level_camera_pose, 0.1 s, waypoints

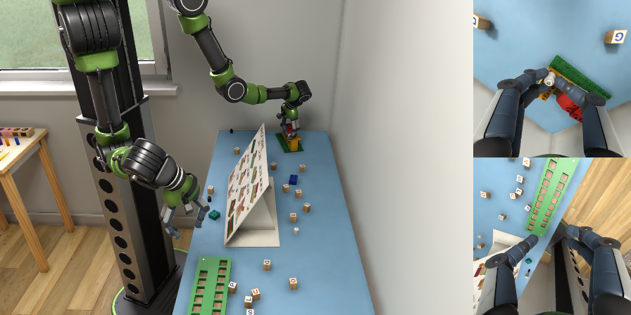R -150 656 730, 1 100 0, -90 1 -43, 43, tips 0 -31 145, 12 30 147, -12 30 147. L 219 861 1580, 2 99 -10, -61 9 78, 5, tips 0 11 144, 12 -14 147, -12 -8 146. Base. Camera 1693, -2 53 85, 100 3 0
R462664432501600500410501457043t500500500i500500500m500500500 L555715645502599490439509578005t500500500i500500500m500500500 B500500500

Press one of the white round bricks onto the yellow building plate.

R463664432500600500410500457044i500501500m500501500 L555714645501600490439508579014t500505501i500495500m500495500
